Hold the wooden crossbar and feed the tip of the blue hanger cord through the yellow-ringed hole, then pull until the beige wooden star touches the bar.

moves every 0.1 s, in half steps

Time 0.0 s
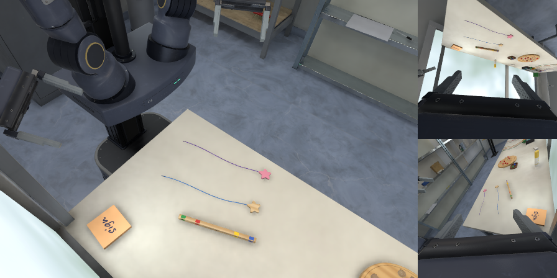C554 R436608338591541496480537409110e408529390 L526595400492557418599499490110e493535511

R499500501500500500460
R506502500499500501460 L499500501
R515508498499500501460
R528516496496500502500
R539526493493500505500
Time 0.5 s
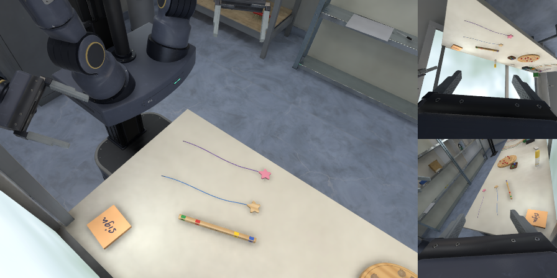C554 R441611337591542495479534408090e407529390 L526595400492557418599499490110e493535511

R555534488490502507460
R569542485489502509460
R579548483488502510470
R581552483485502510500 L500498500
R581554480485502510500
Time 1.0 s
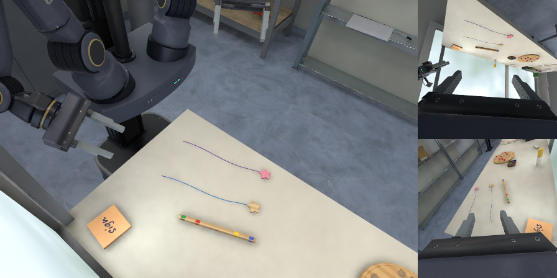C554 R460623333587548489476522405047e404531385 L526595400492557418599499490110e493535511

R580554473488502510500
R578554466488502510500
R573554459488502510500
R568554454489502509500
R564556445489502506500
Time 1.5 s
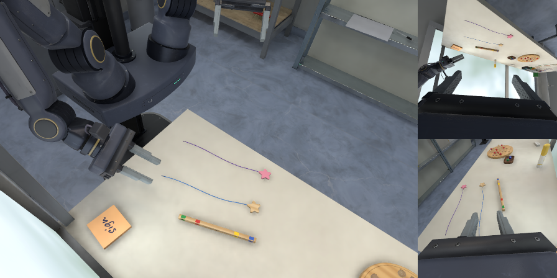C554 R481638322582554483474510404040e403538363 L526595400492557418599499490110e493535511

R562556443489502506500
R557552444490502507500
R552544450492502506500e523550431
R544538456493502505500
R528528466494502503500
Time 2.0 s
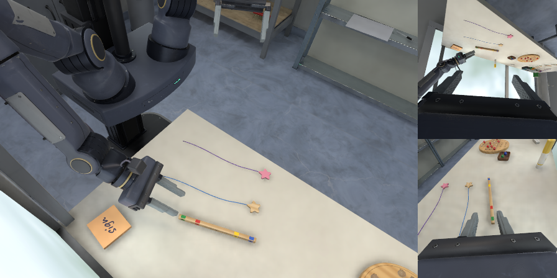C554 R494651308579557478472502404040e409551342 L526595400492557418599499490110e493535511

R519518477494500503500
R511508488
R504502496
hold
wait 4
R497496503
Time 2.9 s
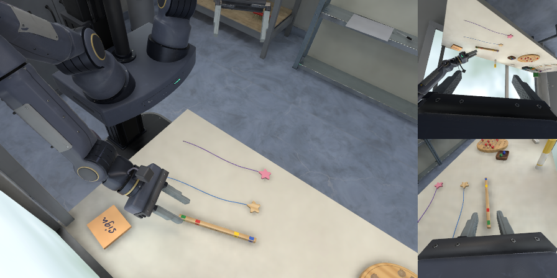C554 R497653306579557477472500404040e412554339 L526595400492557418599499490110e493535511

hold
hold
hold
R503504500
R507512498
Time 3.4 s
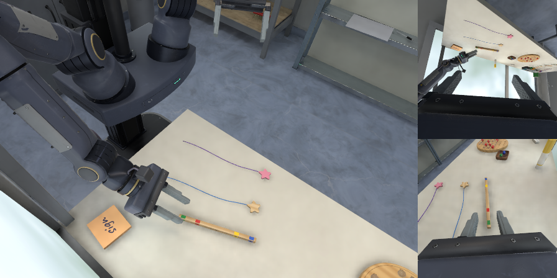C554 R497653306579557477472500404040e412554339 L526595400492557418599499490110e493535511

R513524495
R515532495
R514532497
R510526498
R506518500
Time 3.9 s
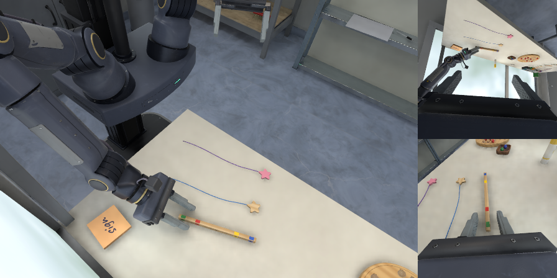C554 R500661305579557477472500404040e416560333 L526595400492557418599499490110e493535511

R503510500500502500500
hold
hold
hold
R499498501500500500460
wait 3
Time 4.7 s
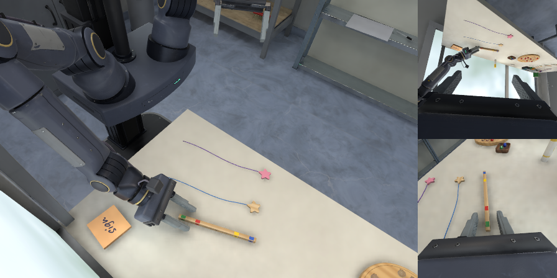C554 R501662304579557477472500404034e417561332 L526595400492557418599499490110e493535511

hold
hold
hold
hold
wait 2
R499492501 L493504496504506498460
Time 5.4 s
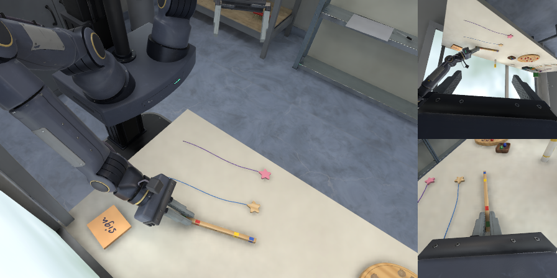C554 R501662304579558477472500404009e417561332 L526595400492557418599499490110e493535511

R497486506 L487508488510512498460
R488478516500498500500 L478514474517520497460
R476472532500494500500 L472520463523528496460
R458474551500490500500 L461528453528538493460
R446482567500486500500 L458534448532544489460
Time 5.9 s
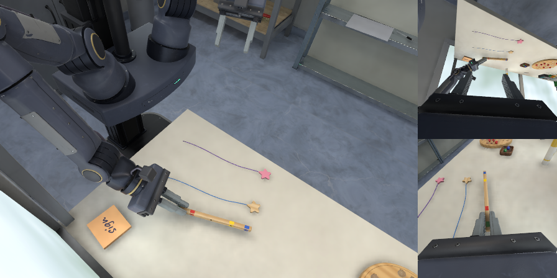C554 R496657311579558480475500403009e413555337 L520600392478570433595499468057e501532498

R439490574500482500500 L457538444531548485466
R435496576500478500500 L457540444529548483500
R432500576500474500500 L460542443526548481500
R431504578501472499500 L461542442525548479500
R431508572501470499500 L461546442520548478500
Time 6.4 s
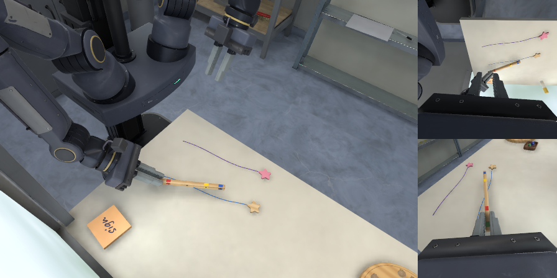C554 R479656330582557496495500400009e405550345 L510611376469589467572499430023e509533468

R432510568500470500500 L461550439519550477500
R444514554500476500500 L462552441516550477500
R455518543500482500500 L462556438512550475500
R471520528501488501500 L465558435509550476500
R485518516 L464560433506550476500
